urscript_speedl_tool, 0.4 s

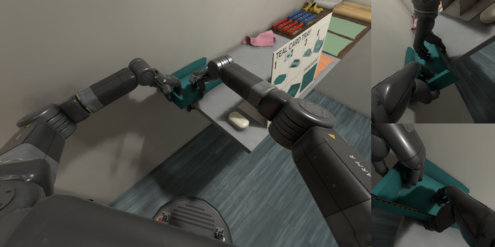R 50 520 547, -2 100 2, -48 -3 88, 56, tips 14 7 124, 21 77 125, 4 80 125, -13 77 122, -27 80 109. L -63 511 495, 2 100 3, -71 4 -70, 27, tips 15 -27 124, 21 -70 125, 4 -69 125, -13 -69 122, -27 -67 109. Base. Head 14 52. Camera 1336, -1 83 56, 100 2 0

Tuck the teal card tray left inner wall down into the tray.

speedl(in_tool([0.000, 0.000, 0.000, 0.00, 0.00, 0.00]), a=5) # right
rq_move(103) # right
set_thumb([0.000, 0.000, 0.000]) # right
set_index([0.000, 0.000, 0.000]) # right
set_middle([0.000, 0.000, 0.000]) # right
set_ring([0.000, 0.000, 0.000]) # right
set_little([0.000, 0.000, 0.000]) # right
speedl(in_tool([0.000, 0.006, -0.001, 0.00, 0.00, 0.00]), a=5) # left
rq_move(255) # left
set_thumb([0.011, -0.087, -0.044]) # left
set_index([-0.002, 0.048, -0.018]) # left
set_middle([0.002, 0.029, -0.009]) # left
set_ring([0.002, 0.015, -0.004]) # left
set_little([0.000, 0.000, 0.000]) # left
set_base([0.000, 0.000, 0.000])
set_head([0.00, 0.00])
